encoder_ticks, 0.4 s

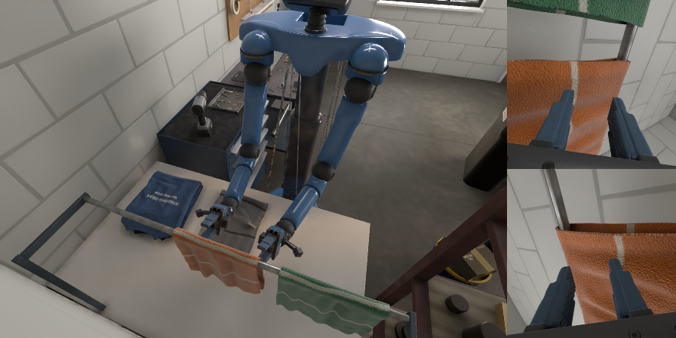R joints -7 23 72 5 29 -98, 755 -143 1184, 83 6 56, 56 0 -83, 40. L joints -15 28 61 7 38 -105, 759 49 1172, 80 -14 59, -59 0 81, 40. Torso joints 725. Base. Camera 1060 155 1902, -63 -26 -74, -36 93 -2
1968,2306,2873,2108,2377,929,40,1876,2364,2741,2126,2475,859,40,725,0,0,2048

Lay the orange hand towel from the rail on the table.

1968,2306,2883,2110,2367,927,40,1876,2364,2754,2128,2463,857,40,682,0,0,2048
